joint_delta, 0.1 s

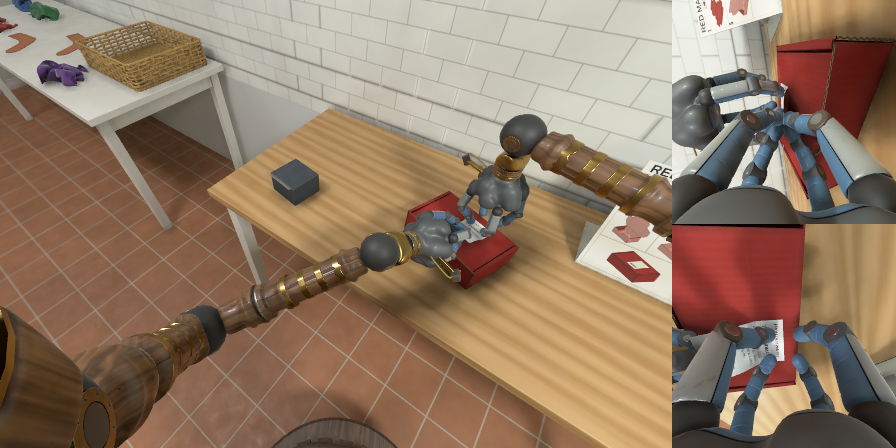R joints 49 79 -90 98 72 -92 143, 728 -293 98, 9 -10 -99, -9 -99 9, 43, tips 0 -30 178, 32 0 179, 0 32 179, -31 1 179. L joints 33 33 -85 113 14 -44 66, 665 -216 109, 60 -72 -34, -70 -26 -67, 3, tips 0 11 179, 12 0 179, 0 -11 180, -12 0 179. Torso joints 265. Base. Camera 111 12 727, 64 11 -76, 17 -99 0

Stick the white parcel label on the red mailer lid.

R499498493499492503501504t500496502i500500500m500500500r498497502 L498502502500502498501503t500502500i502500500m500498500r498500500 B500500500
